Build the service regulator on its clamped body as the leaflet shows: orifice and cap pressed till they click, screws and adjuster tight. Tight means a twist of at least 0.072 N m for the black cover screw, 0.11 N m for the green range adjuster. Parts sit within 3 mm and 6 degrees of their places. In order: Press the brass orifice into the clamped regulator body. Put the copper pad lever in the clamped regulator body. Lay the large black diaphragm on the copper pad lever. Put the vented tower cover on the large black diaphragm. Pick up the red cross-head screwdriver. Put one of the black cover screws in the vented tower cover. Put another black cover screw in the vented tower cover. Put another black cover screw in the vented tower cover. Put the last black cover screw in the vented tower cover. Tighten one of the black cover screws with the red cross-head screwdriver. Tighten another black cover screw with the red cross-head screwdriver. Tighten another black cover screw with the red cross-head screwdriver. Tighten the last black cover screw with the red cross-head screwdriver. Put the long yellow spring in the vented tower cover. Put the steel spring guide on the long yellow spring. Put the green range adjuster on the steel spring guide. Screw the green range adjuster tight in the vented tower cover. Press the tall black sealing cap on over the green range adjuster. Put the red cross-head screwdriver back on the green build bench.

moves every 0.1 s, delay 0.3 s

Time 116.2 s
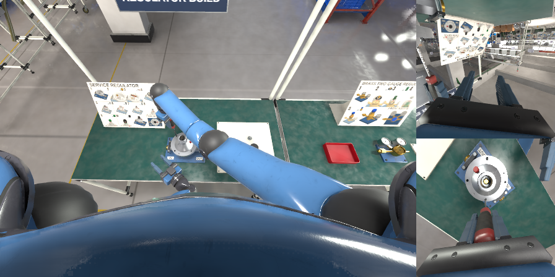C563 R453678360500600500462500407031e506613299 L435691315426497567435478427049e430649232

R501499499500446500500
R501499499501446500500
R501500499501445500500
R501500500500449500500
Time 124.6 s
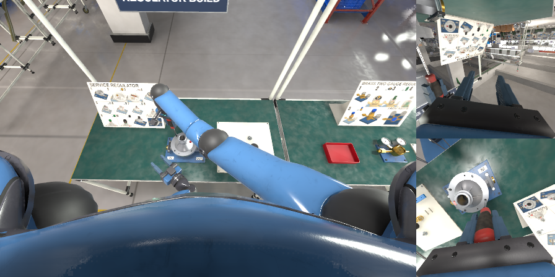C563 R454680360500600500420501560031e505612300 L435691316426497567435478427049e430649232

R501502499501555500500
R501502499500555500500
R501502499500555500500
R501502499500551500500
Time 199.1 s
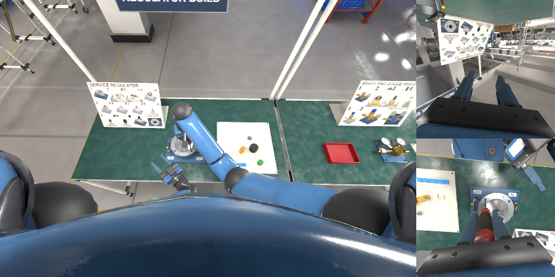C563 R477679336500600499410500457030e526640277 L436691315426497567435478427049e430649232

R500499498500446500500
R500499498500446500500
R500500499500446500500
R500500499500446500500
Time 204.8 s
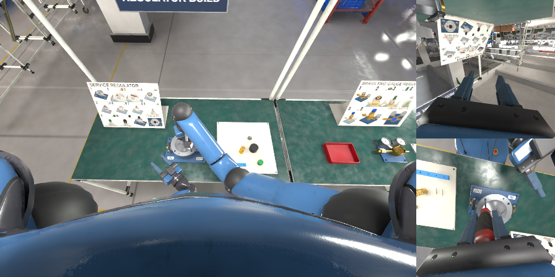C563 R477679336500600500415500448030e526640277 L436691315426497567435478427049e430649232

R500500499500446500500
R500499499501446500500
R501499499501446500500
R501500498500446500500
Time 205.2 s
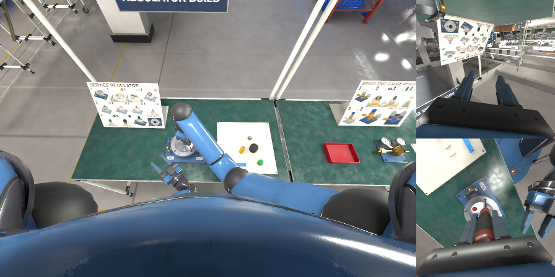C563 R476679335500600500482500402030e526640276 L436691315426497567435478427049e430649232

R501500498500446500500
R501499499500446500500
R501500500500450500500
R501503500500469500500
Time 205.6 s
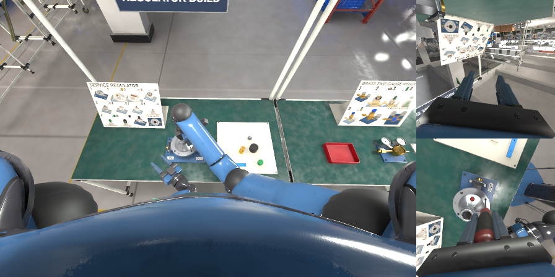C563 R477679335500600500560500420030e527641276 L435691315426497567435478427049e430649232

R500506500500493500500
R500504500500521500500
R499503499500544500500
R499503500500553500500
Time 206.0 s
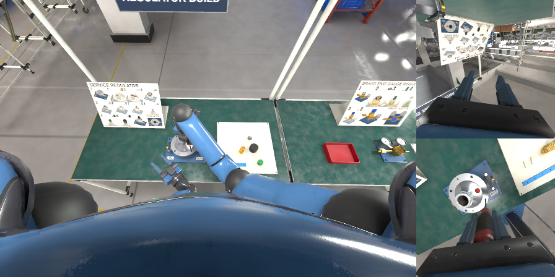C563 R477680335500600500594500466030e527641276 L436691315426497567435478427049e430648232

R499502501500555500500
R499502501500555501500
R500502501500555501500
R500502501500555501500
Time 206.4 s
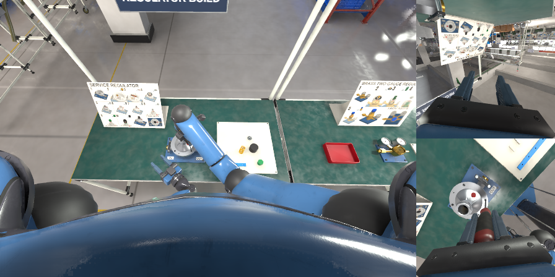C563 R476680335501600501556500417030e526641276 L435691316426497567435478427049e430649232

R500502501500555501500
R500502502500555500500
R500502502500555500500
R500502501500555501500
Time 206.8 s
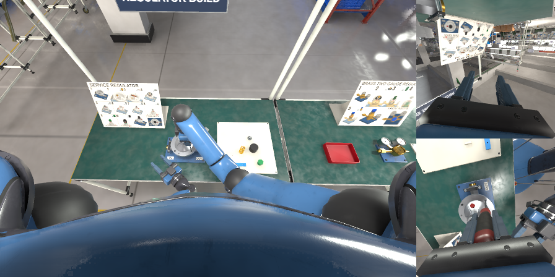C563 R476680335500600500476500403030e526641276 L435691316426497567435478427049e430649232

R501502501500555501500
R501502501500555501500
R501502501500555500500
R501502500501555500500
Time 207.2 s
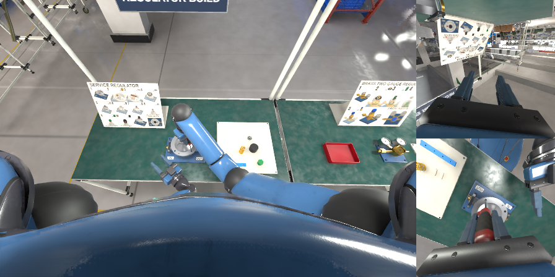C563 R477680336500600500408500462030e526640277 L435691316426497567435478427049e430649232

R501502500501555500500
R501502500500555500500
R501502500500556500500
R501502500500556500500
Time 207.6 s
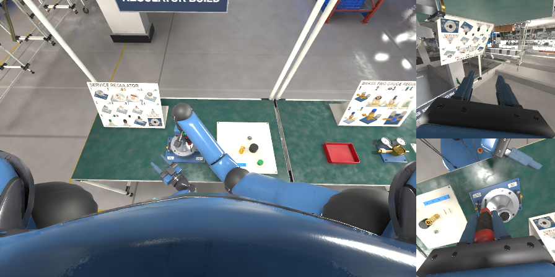C563 R477680336500600500406500533030e527641276 L435691316426497567435478427049e430649232

R501502499501555500500
R501502499501555500500
R501502499500555500500
R500502499500555500500
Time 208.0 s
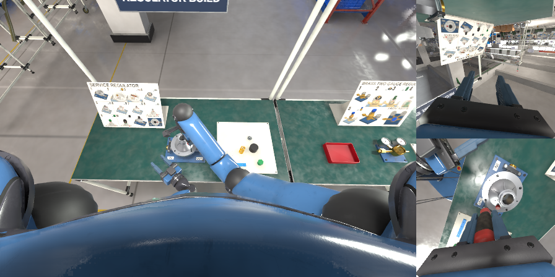C563 R478680336500600500471500596030e527641276 L435691316426497567435478427049e430649232

R500502499500551499500
R500502499500532499500
hold
hold
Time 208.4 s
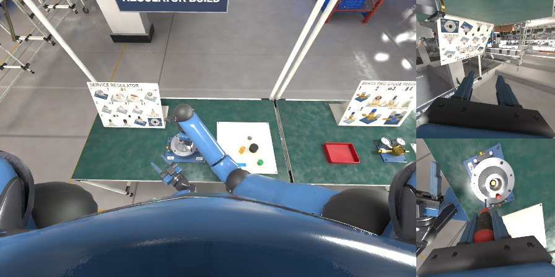C563 R477680335500600500550500587030e527641276 L435691316426497567435478427049e430649232

hold
R501499500
R501496500500497500500
R501496500500478500500
R500497501500456499500
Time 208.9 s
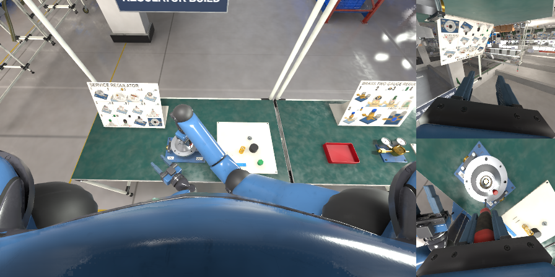C563 R477680335500600500558500582030e527641276 L436691316426497567435478427049e430649232

R500498501500447500500
R500499501500446500500
R500500501500446500500
R499500501500446500500
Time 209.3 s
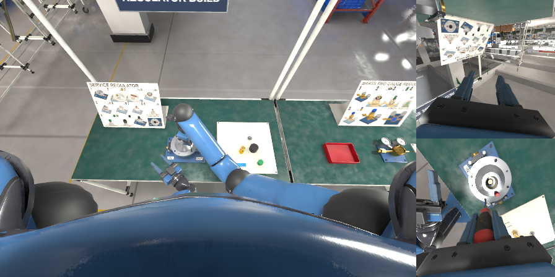C563 R478679335500600500516500599030e527641276 L435691315426497567435478427049e430649232

R499500501500446500500
R499499500500446500500
R499499500500446500500
R499499500500446500500
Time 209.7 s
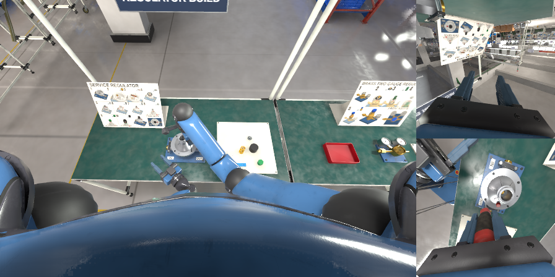C563 R478679336500600500438500579030e527641276 L435691315426497567435478427049e430649232

R499500500500446500500
R499500500500446500500
R499499499500446500500
R499499499500446500500
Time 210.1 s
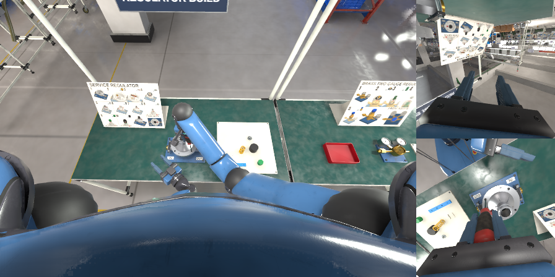C563 R477679336500600500400500507030e527641276 L435691315426497567435478427049e430649232

R499500499500445500500
R499500499500446500500
R499499499500446500500
R500499499500446500500
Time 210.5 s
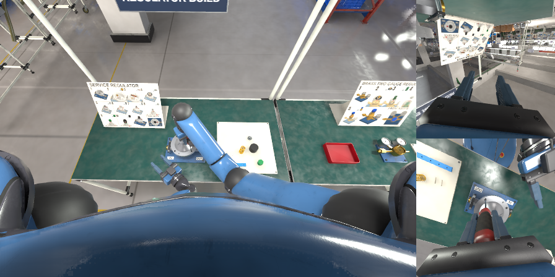C563 R477679336500600500435500424030e526640276 L436691315426497567435478427049e430649232

R500499499501446500500
R501500498501446500500
R501500498500446500500
R501500499500446500500
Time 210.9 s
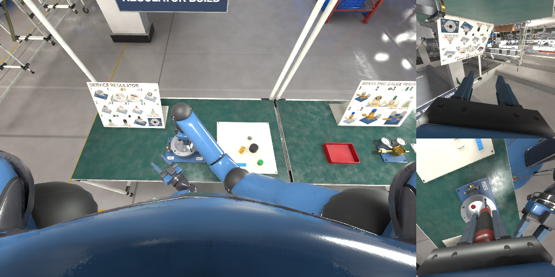C563 R476679335500600500512500401030e526641276 L436691315426497567435478427049e430649232

R501499500500446500500
R501500499500449500500
R501503499500469500500
R500505500500493500500
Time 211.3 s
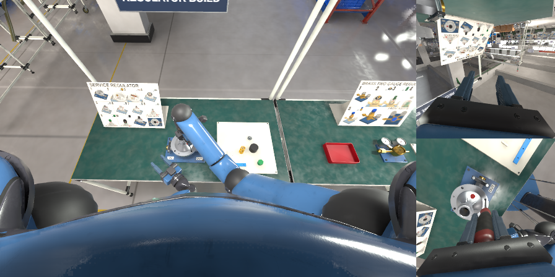C563 R477679335500600500575500434030e527641276 L435691315426497567435478427049e430649232

R500504500500519500500
R499503500500540500500
R499503500500549500500
R499502500500550500500
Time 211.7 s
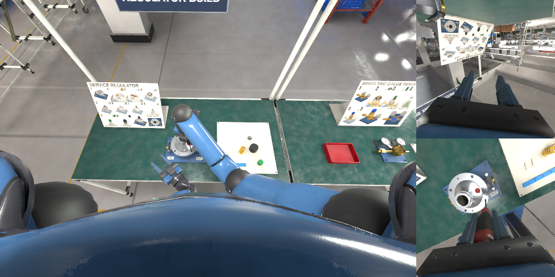C563 R477680335500600500589500455030e527641276 L435691316426497567435478427049e430649232

R499502501500550501500
R500502501500550501500
R500502501500550501500
R500502501500551501500
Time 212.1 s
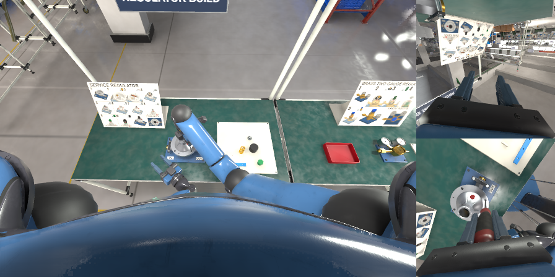C563 R476680335501600500535500406030e527641276 L435691316426497567435478427049e430649232

R499502501500551500500
R500502502500550500500
R500502502500550501500
R501502501500551501500
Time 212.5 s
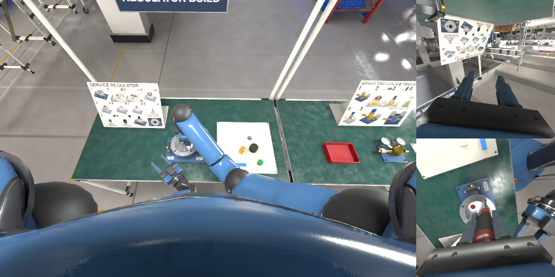C563 R476680336500600500469501405030e526641276 L435691316426497567435478427049e430649232

R501502501500552501500
R501502501500552501500
R501502501500552500500
R501502501500549500500
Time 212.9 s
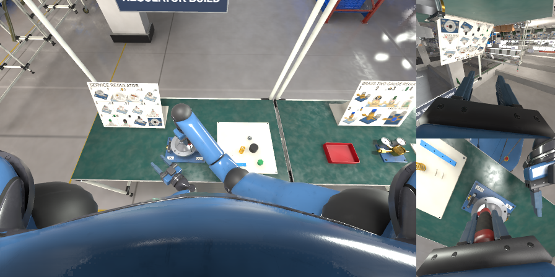C563 R477680336500600500413500451030e526640277 L435691316426497567435478427049e430649232

R500502500501532500500
R500502500
R500502501500505500500
hold
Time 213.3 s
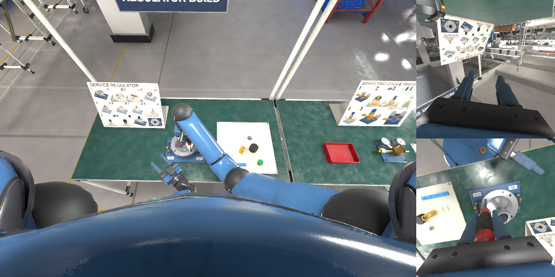C563 R477680336500600499401500517030e527641277 L435691316426497567435478427049e430649232

hold
R500500500501500500500
R500497500501496500500
R500493501500496500500
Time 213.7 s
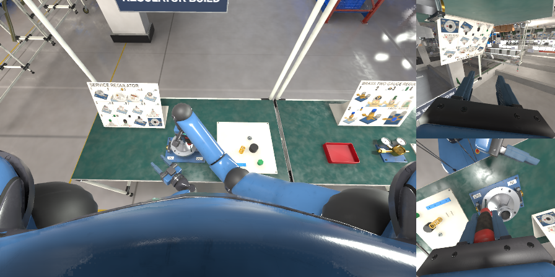C563 R477680336500600499402500521030e526640277 L435691316426497567435478427049e430649232

R500489501500495500500
R501492501500477500500
R503496503500456500500
R505498507500448500500
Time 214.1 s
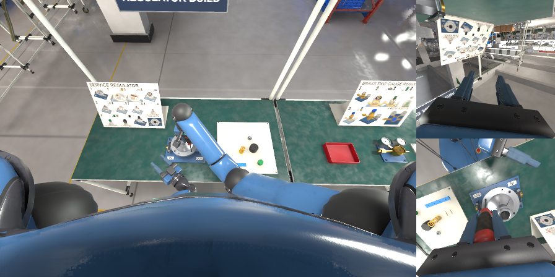C563 R477678336500600500401500516030e526640277 L436691315426497567435478427049e430648232

R506499511500447500500
R507500515500446500500
R508500517500446500500
R506499519500447500500
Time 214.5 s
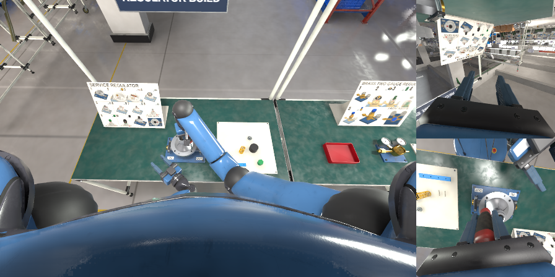C563 R479677338500600500411500453030e527640279 L435691316426497567435478427049e430649232

R503499520500447500500
R500500520500446500500
R498499520501446500500
R497499517501446500500
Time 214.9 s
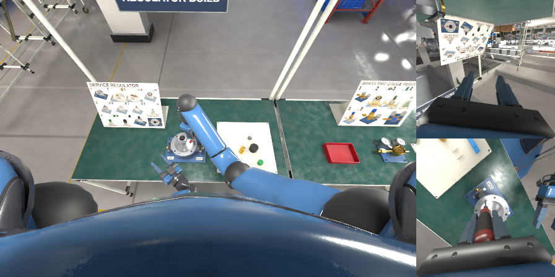C563 R482677346500600499474500404030e526637284 L435691315426497567435478427049e430649232

R496499514500446500500
R496499511500446500500
R497499507501446500500
R499500503501446500500
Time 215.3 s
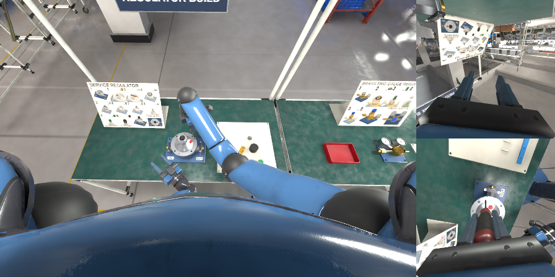C563 R481677354500600500553500415030e524632290 L436691315426497567435478427049e430649232

R501499501500450500500
R501499500500470500500
R500500500500490501500
R500500499
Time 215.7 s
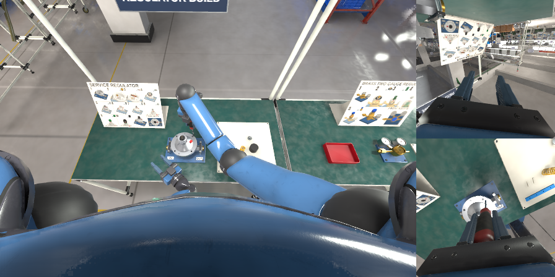C563 R480677357501600500598500482030e523631291 L436691315426497567435478427049e430649232

R500499499500500500500
hold
hold
hold
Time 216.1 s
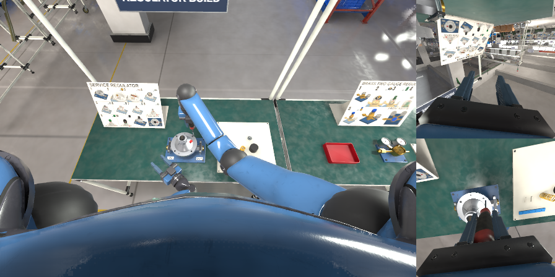C563 R480677357500600500600500499030e523632291 L435691315426497567435478427049e430649232

R497501503
R493503505
R494504503
R498505501
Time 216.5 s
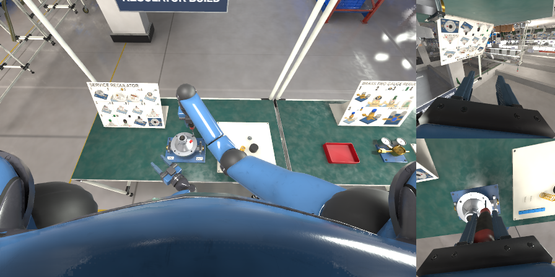C563 R479677358500600500600500499030e523631291 L435691315426497567435478427049e430649232

R500505500
R500505499500503500500
R500504499500521500500
R499504500499541500500
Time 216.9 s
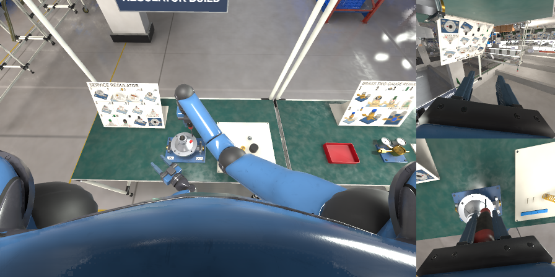C563 R478679358500600500600500499030e522630292 L436691315426497567435478427049e430649232

R499504500499549500500
R499504500499551500500
R499504500500551500500
R499504500500551501500
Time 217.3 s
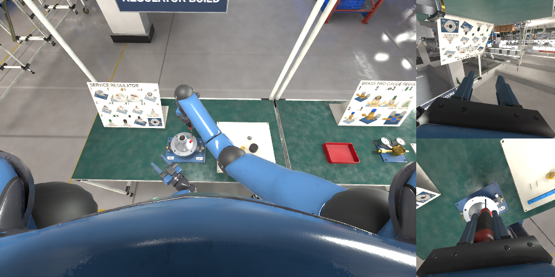C563 R477679359500600500587500451030e521629293 L435691316426497567435478427049e430649232

R500504501500551501500
R500504501500551501500
R500503501500551501500
R500503501500551501500
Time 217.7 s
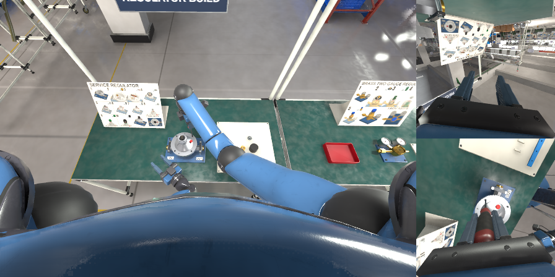C563 R477679359500600500527500404030e521629293 L435691316426497567435478427049e430649232

R500503502500551501500
R500503502500551500500
R500503501500551500500
R501502501500551501500
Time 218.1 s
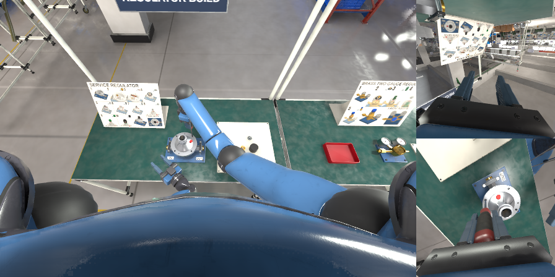C563 R477679360500600500452500412030e521629293 L435691316426497567435478427049e430649232

R501502501500551501500
R501502501501551500500
R501502500501551500500
R501502500501551500500
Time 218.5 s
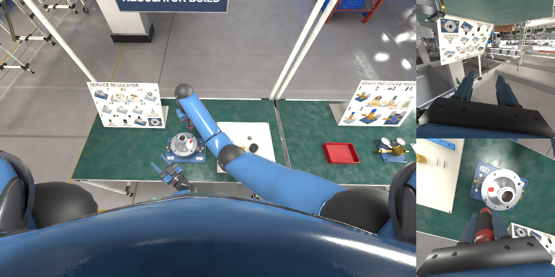C563 R478679360500600499402500480030e521629294 L435691316426497567435478427049e430649232

R501502501500551500500
R502502500500551500500
R502502500501551500500
R501502499501551500500
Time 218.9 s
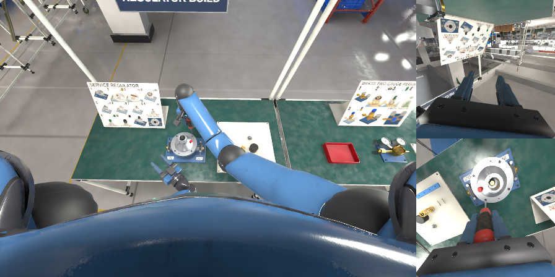C563 R478679360500600500411500546030e521629294 L435691316426497567435478427049e430649232

R501502499501552500500
R501502499500552500500
R501502500500551500500
R501502499500551500500
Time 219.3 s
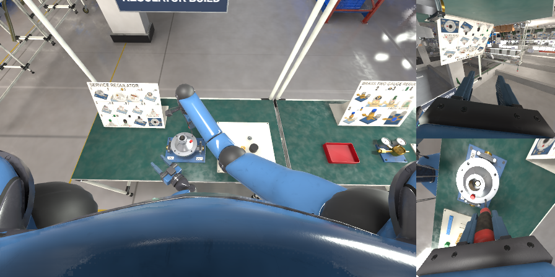C563 R478679359500600500470500595030e522630293 L435691316426497567435478427049e430649232

R500502499500551499500
R500502499500547499500
R501502499500529500500
R501502499500511500500
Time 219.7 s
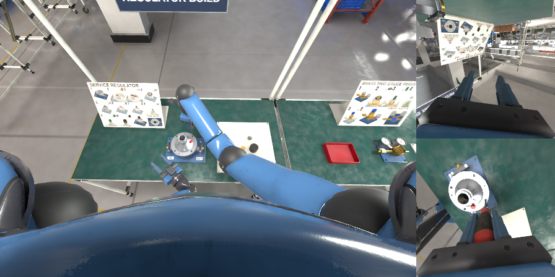C563 R478679359500600500545500589030e522630293 L435691316426497567435478427049e430649232

hold
hold
R501499500
R501496500500496499500
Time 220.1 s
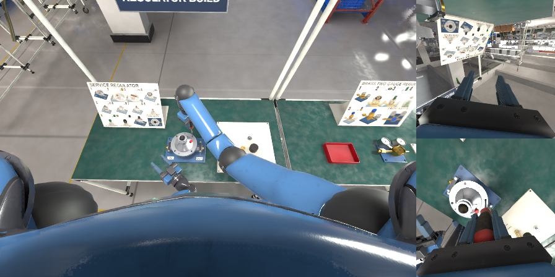C563 R478679359500600500567500574030e522630292 L435691316426497567435478427049e430649232

R501495500500477499500
R501497500500456500500
R500499501500448500500
R500500501500446500500
R500499501500446500500
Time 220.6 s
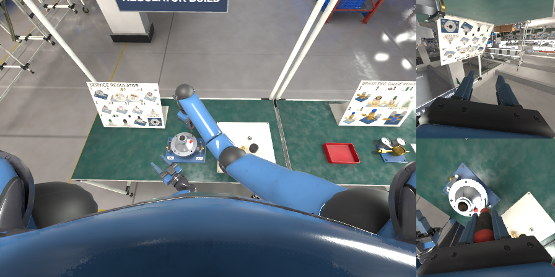C563 R478678359500600500547500588030e522630292 L436691315426497567435478427049e430648232

R500499501500446500500
R500500501500446500500
R499500501500446500500
R499499501500446500500
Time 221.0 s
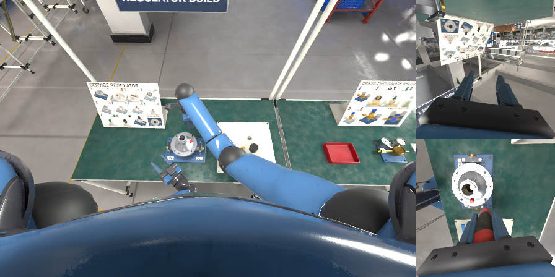C563 R478678359500600500457500590030e522630293 L436691315426497567435478427049e430649232

R499499500500446500500
R499499500500446500500
R498499500500445500500
R498499500500445500500
